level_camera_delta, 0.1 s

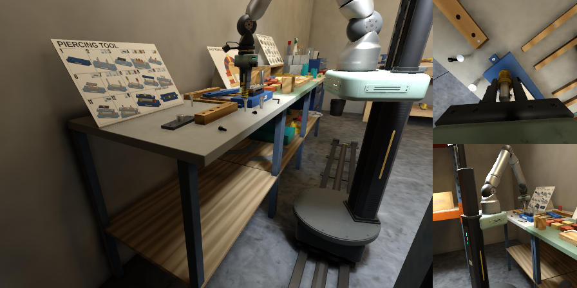R 120 112 940, 0 100 0, -41 0 91, 31. Base. Camera 1020, -1 38 93, 100 3 0

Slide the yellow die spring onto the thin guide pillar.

R500501500500500500527
